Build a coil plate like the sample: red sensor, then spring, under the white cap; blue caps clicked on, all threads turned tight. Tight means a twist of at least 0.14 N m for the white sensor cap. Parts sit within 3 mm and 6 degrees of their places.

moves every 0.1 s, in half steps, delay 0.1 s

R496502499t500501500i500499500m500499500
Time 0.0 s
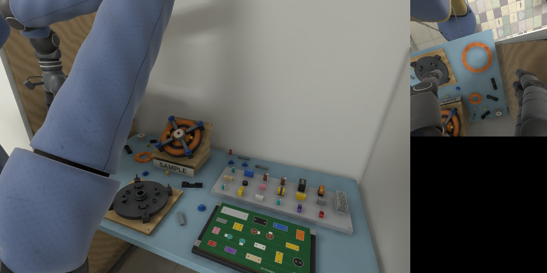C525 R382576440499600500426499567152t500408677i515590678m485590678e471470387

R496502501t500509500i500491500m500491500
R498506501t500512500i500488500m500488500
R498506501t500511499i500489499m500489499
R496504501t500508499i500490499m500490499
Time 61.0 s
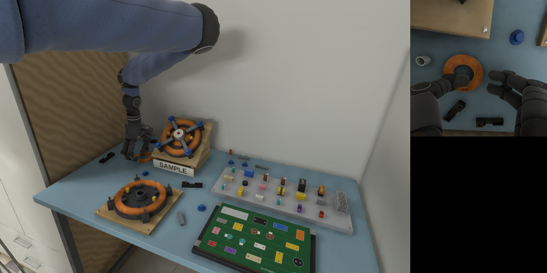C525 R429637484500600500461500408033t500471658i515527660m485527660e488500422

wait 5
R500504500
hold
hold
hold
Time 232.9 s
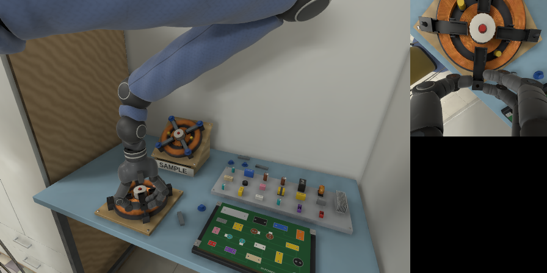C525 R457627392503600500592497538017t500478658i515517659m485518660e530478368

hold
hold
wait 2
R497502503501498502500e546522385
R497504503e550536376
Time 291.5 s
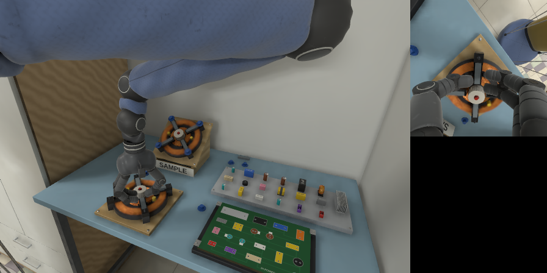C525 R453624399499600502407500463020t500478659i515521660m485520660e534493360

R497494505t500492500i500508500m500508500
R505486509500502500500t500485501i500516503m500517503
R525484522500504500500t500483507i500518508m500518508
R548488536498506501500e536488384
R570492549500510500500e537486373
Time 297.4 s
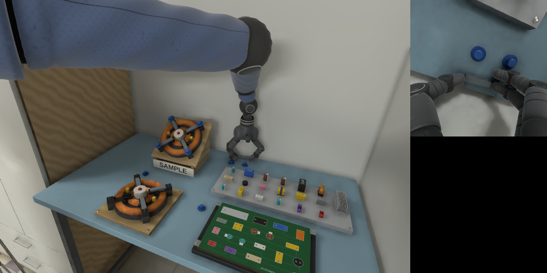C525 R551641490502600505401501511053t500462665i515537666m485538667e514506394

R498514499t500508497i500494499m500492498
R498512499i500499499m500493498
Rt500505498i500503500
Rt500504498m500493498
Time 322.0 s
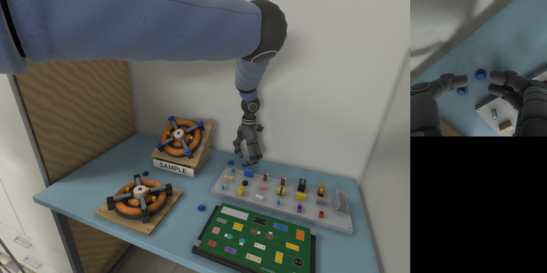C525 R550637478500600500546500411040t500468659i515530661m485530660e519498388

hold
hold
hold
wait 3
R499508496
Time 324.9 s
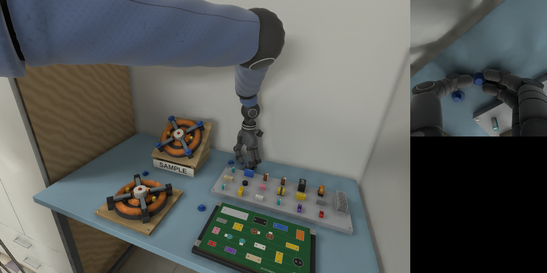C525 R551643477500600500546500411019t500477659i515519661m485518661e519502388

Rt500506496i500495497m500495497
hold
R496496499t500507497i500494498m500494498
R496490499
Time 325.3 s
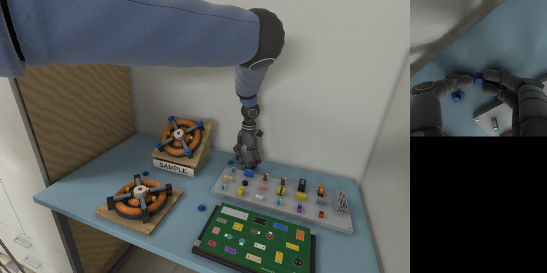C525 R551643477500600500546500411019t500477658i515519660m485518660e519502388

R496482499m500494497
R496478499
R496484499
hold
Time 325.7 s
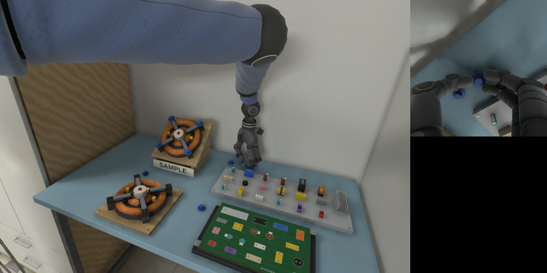C525 R551640477500600500546500411019t500477659i515519660m485518660e520500387

hold
hold
hold
R496486499
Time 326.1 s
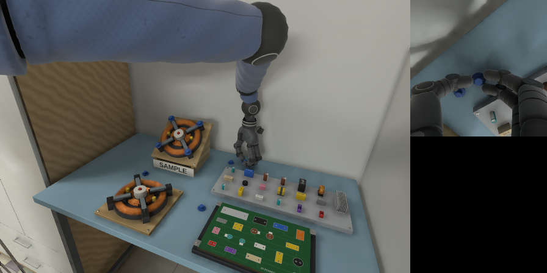C525 R551639477500600500546500411019t500477659i515519660m485518660e520500387

R493470498
R485458490500504500500e519484465
R470456475500508500500
R450460454500516500500
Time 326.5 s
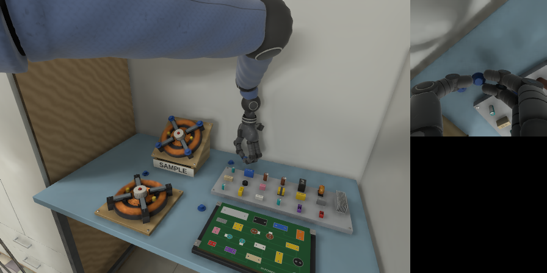C525 R550634476500600500545500411019t500477659i515519660m485518660e521495385

R428470437498522501500
R419478427499524502500
R415482426499524502500
R414486425499526502500
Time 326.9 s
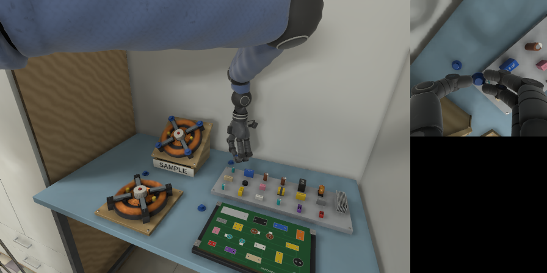C525 R537626464501600501532501405019t500477659i515519660m485518660e529489371

R413490427499526502500e536508407
R414494425499526502500e532510408
R415494426499526502500e530512408
R414496425497526503500
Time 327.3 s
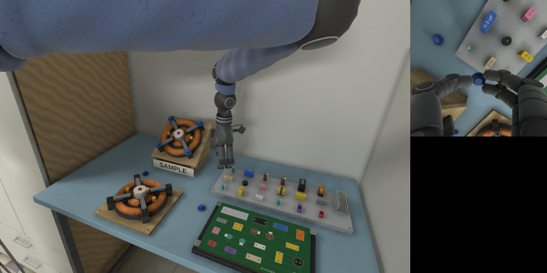C525 R519623448500600502513501401019t500477659i515519660m485518660e534488357

R413494427497526503500
R412500423496524501500
R414500425498524501500
R413500427499526502500e519516414
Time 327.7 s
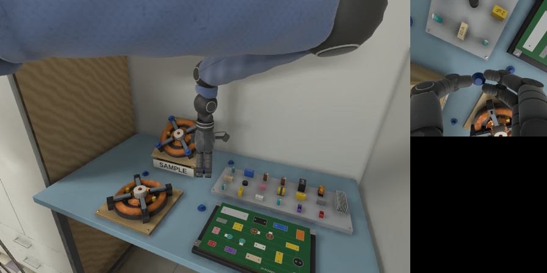C525 R502622431500600501494501400019t500477659i515519660m485518660e537490348

R414500425499526502500e518512416
R414502425498526501500e518518416
R413502427498526501500
R413506427497524503500
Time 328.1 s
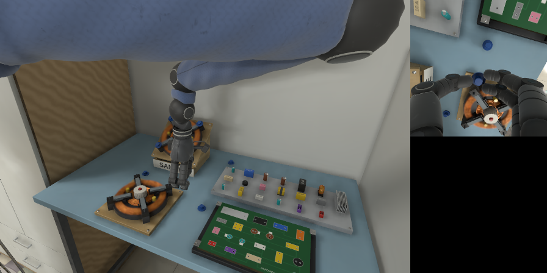C525 R484622415500600502475502403019t500477659i515519660m485518660e539491343

R415506428499524502500e518522416
R420508429498524501500e516520423
R423510434498522501500e517524422
R438512449499518502500e514524417
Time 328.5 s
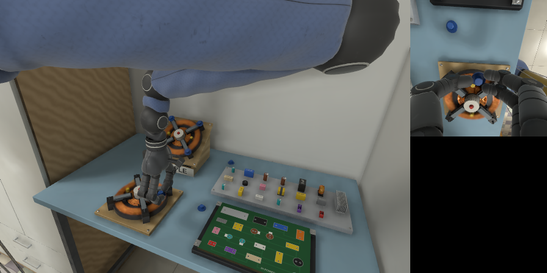C525 R467623398500600502457502410019t500477659i515519660m485518660e539495344

R455516465499512502500
R477514484498506501500
R490514494
hold
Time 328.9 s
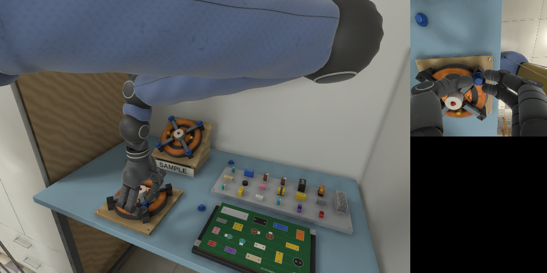C525 R457626390499600502449501414019t500477659i515519660m485518660e538499347

R494504502498500501500
R494500502
hold
hold
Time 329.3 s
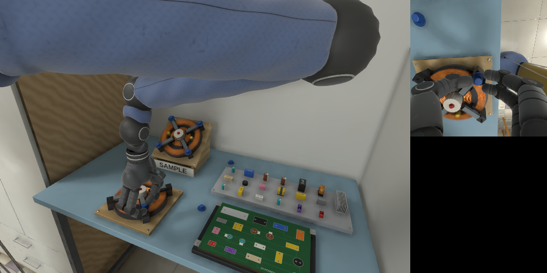C525 R457627390499600501449501414019t500477659i515519660m485518660e538500347

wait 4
R494504502
R495506504501500502500
R495506504
R496506501
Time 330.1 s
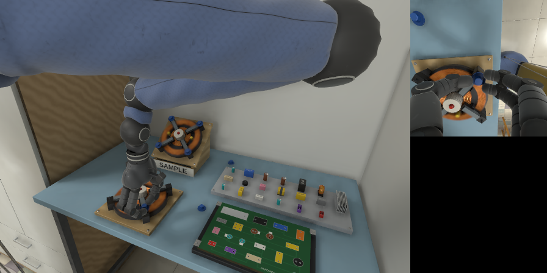C525 R457627390499600502449501414019t500477659i515519660m485518660e538500346

R494506502
R494508502
R494510502
R494510502
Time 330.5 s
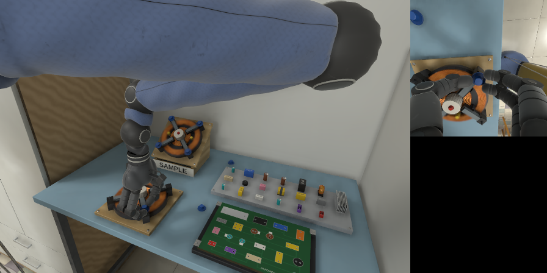C525 R457629390498600502449501414019t500477659i515519660m485518660e538501346

hold
R496502501
hold
hold
hold
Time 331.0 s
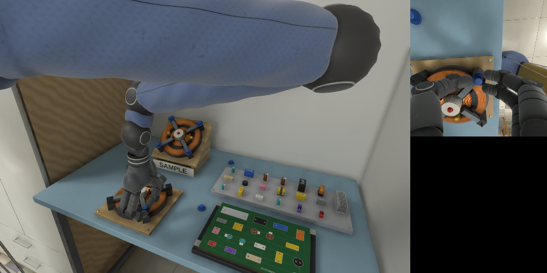C525 R457630390498600502449501414019t500477659i515519660m485518660e538502346

hold
hold
R495502504
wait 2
R494506502
R494512502
R494518502
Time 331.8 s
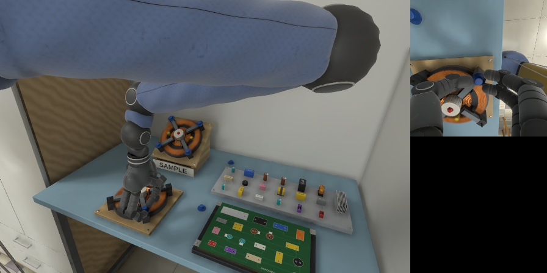C525 R457630390498600502449501414019t500477659i515519660m485518660e538502346

R494520502t500505498m500495499
R494522502t500503500i500498500m500497500
R494522502i500498501m500498501
R494522502
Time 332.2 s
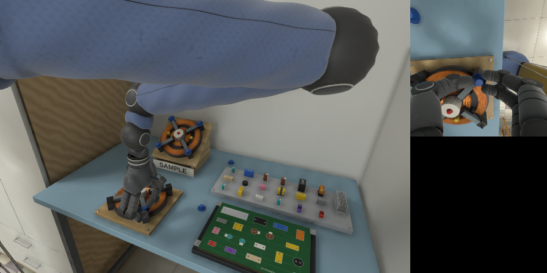C525 R457631390499600502449501414016t500478656i515517658m485516658e538503346

R494520502
R494510502
R494502502
R494500502
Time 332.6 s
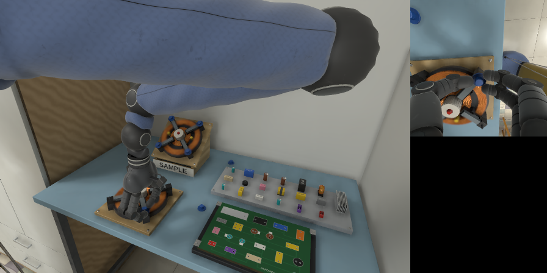C525 R457631390498600502449501414016t500479657i515517659m485516659e538503345

R494498502
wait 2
Rt500502499
Rt500501500i500499500m500499500
Rt500499500i500501500m500501500
R494500502t500498500i500503500m500503500
Rt500496500i500504500m500504500
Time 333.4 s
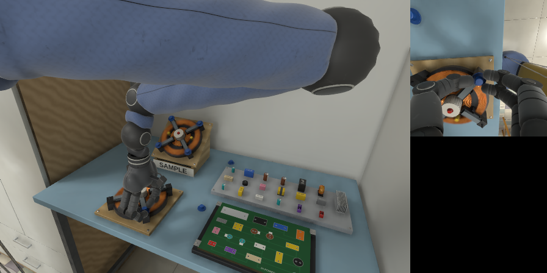C525 R457630390498600502449501414016t500479658i515517660m485517660e538503346

Rt500495500i500505500m500505500
Rt500493500i500509500m500509500
Rt500495500i500508500
Ri500505500
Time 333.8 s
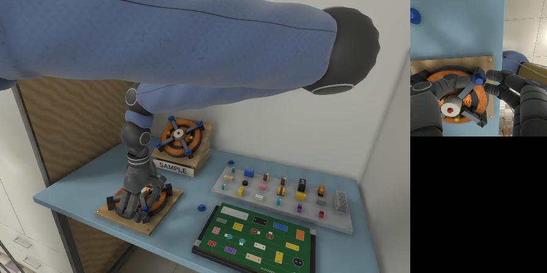C525 R457630390498600502449501414029t500472658i515525660m485524660e538503346

hold
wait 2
R494500502
R494492502
R494484502
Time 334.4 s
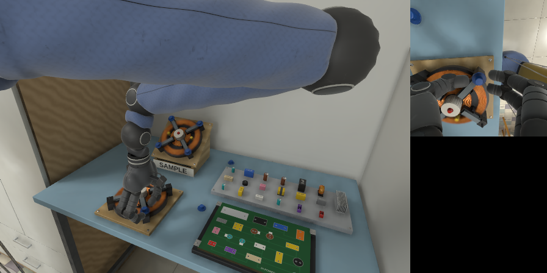C525 R457630390498600502449501414035t500470658i515528660m485527660e538503346

R494478502e520484403
R494476502e520482403
R494480502e522486400
R496486501
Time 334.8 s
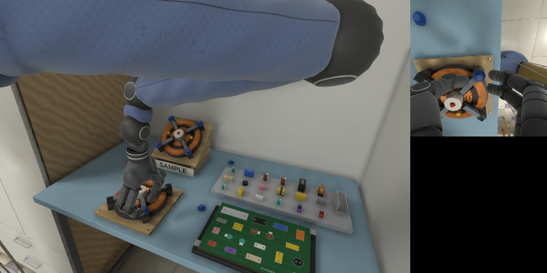C525 R457626390498600502449501414035t500470658i515528660m485527660e538499346

R496494501
hold
hold
R499492504t500498500i500503500m500503500
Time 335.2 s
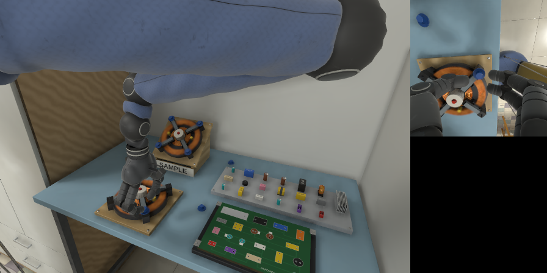C525 R457624390498600502449501414035t500470658i515528660m485527660e538498346

R509484508
R536490517498502499500t500498500
R562502528
R581514537e525498362
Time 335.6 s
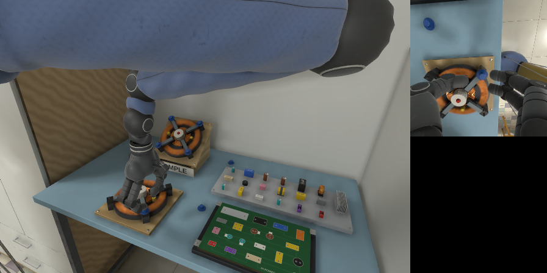C525 R461621392499600501448501415039t500469658i515530660m485530660e539496343

R591522541500502500500
R593528542499502498500
R591532541499502498500
R584536541499502498500e511514416
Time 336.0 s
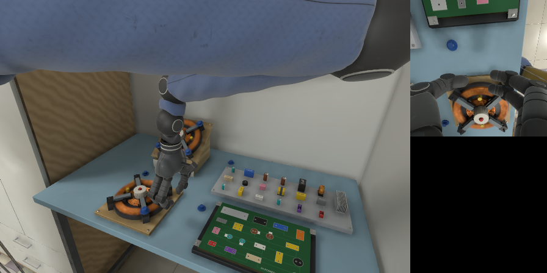C525 R481626400499600500447499415040t500468658i515531660m485530660e541495333

R576540534e508516427
R555536526501502498500e507518436
R534532517
R513524511
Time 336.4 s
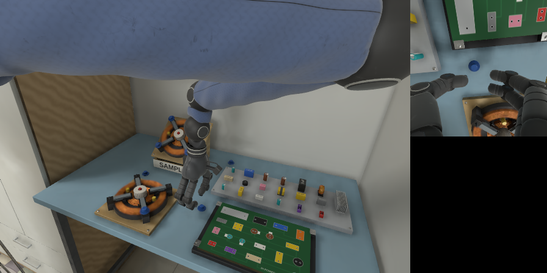C525 R498633407499600499446499416040t500468658i515531660m485530660e541497331

R499516504
R494508502
hold
hold
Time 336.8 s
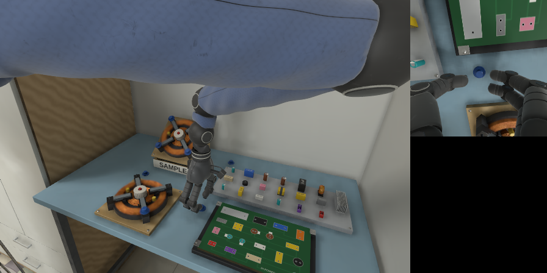C525 R501637409500600500446500416040t500468658i515531660m485530660e541499331

hold
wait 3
R499508498
R503516495
R501524496
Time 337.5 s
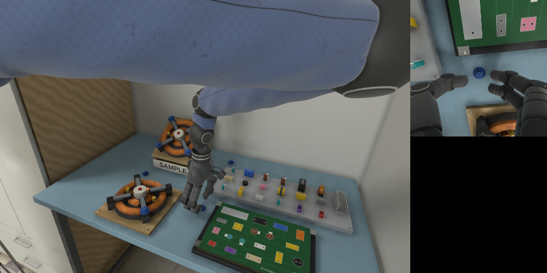C525 R501638408500600500446500416040t500468658i515531660m485530660e541499331

R498526499
R496522501
R494514502
R494506502
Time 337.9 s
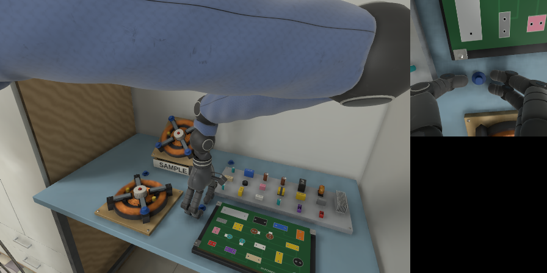C525 R502643408500600500446500416040t500468658i515531660m485530660e541502330

hold
hold
Rt500506500i500495500m500495500
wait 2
Rt500503500i500495500m500495500
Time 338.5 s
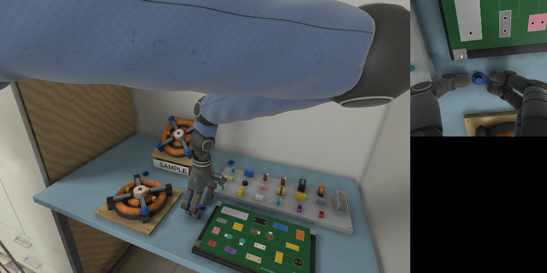C525 R502643408500600500446500416032t500472658i515527660m485527660e541503331

Ri500495500m500495500
R496502501t500502500
Rt500503500i500495500m500495500
Rt500503500i500496500m500496500
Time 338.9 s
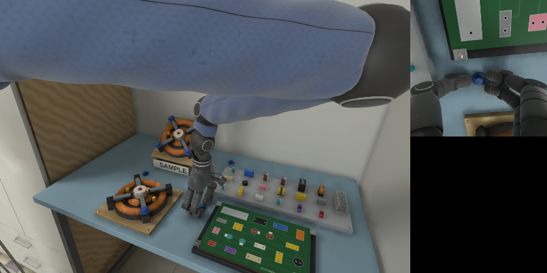C525 R502643408500600500446500416024t500475658i515522660m485521660e541503330

Rt500503500i500496500m500496500
Rt500503500i500496500m500496500
Rt500500499i500499500m500499500
Rt500503499i500498499m500498499
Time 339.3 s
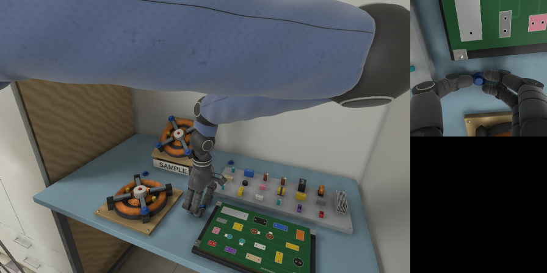C525 R502643408500600500446500416018t500478658i515518660m485518660e541503330

Rt500505497i500496498m500496498
Rt500506497m500496498
R494498502t500507497i500494498m500494498
R494492502
R496486501i500494497
R496480501t500507497i500494497
R494482502
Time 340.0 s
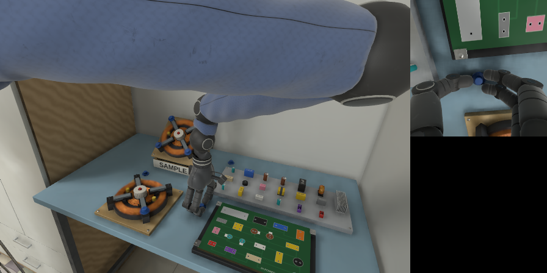C525 R502641408500600500446500416017t500478659i515518660m485517660e541502330

hold
hold
hold
R492490502498502501500
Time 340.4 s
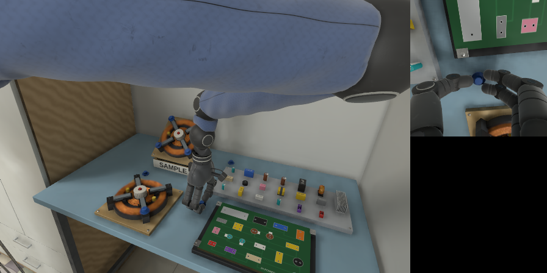C525 R502639408500600501446500416017t500478659i515518660m485517660e541501330

R487476506498508501500e507490450
R472468512500518500500e505488459
R456466521500526500500
R447468525498532501500
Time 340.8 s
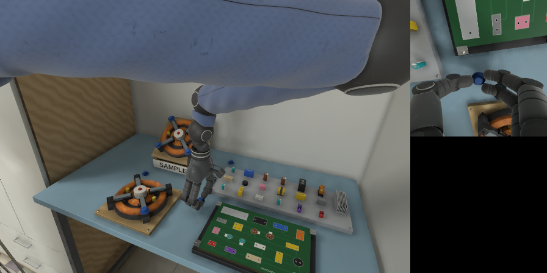C525 R499635409500600500440500420017t500478659i515518660m485517660e541498331

R446470528498536501500
R446476528500536500500
R447480525500536500500
R445482526500536500500e505500480
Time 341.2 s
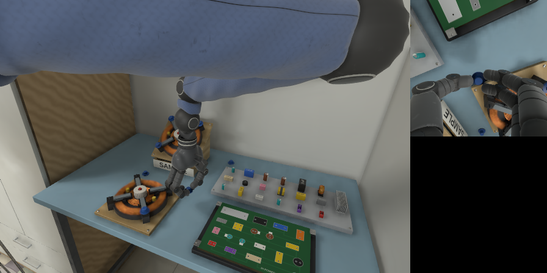C525 R489628414500600500422500437017t500478659i515518660m485517660e539497340

R445484526498536501500
R445488526498536501500
R447492525500534500500
R458502520500528500500
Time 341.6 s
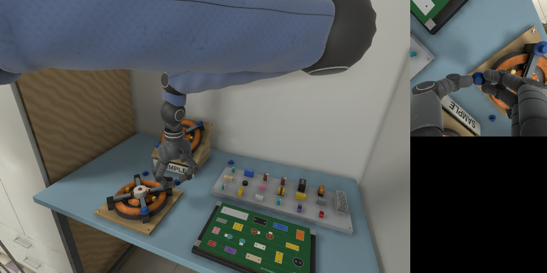C525 R478624420500600500408500461017t500478659i515518660m485517660e537497351

R468510513500520500500
R481514507500510500500
R490512503
R496508501
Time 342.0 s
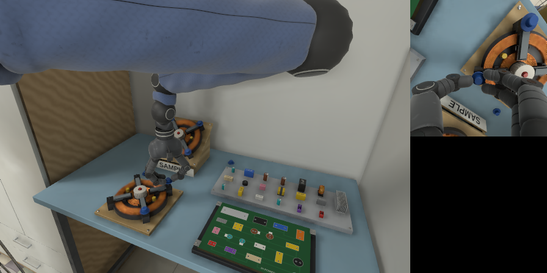C525 R471626423500600501403500476017t500478659i515518660m485517660e534499358

hold
hold
hold
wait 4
R498504499501502502500
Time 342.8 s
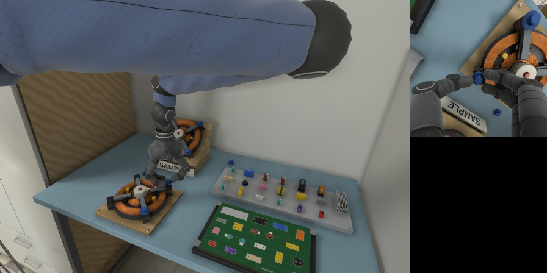C525 R471627423500600501403500476017t500478659i515518660m485516660e534500358

R498506499
R498506499
R496506501
R494508502
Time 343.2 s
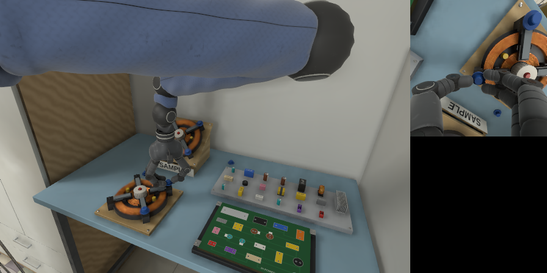C525 R471627422499600501403499476017t500478659i515518660m485516660e535501356

R494508502
R496510501
R496510501
hold
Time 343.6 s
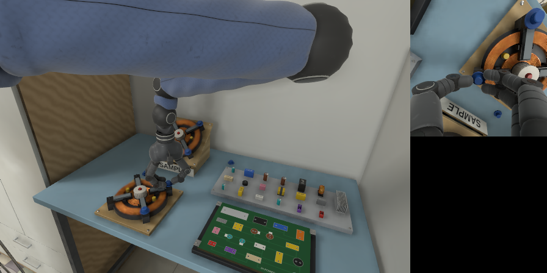C525 R471629423499600501403499476017t500478659i515518660m485516660e535502357

hold
hold
R496508501
R496514499
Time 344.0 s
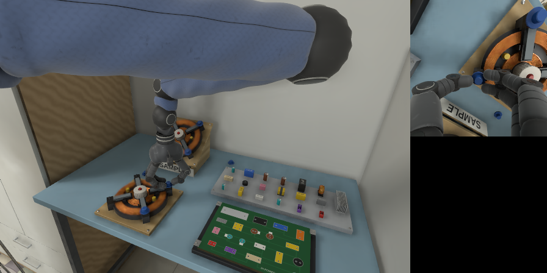C525 R471629423499600501403499476017t500478659i515518660m485516660e535502357

R496518499
R496524499
R496524501
R494522500t500505500i500496500m500498500
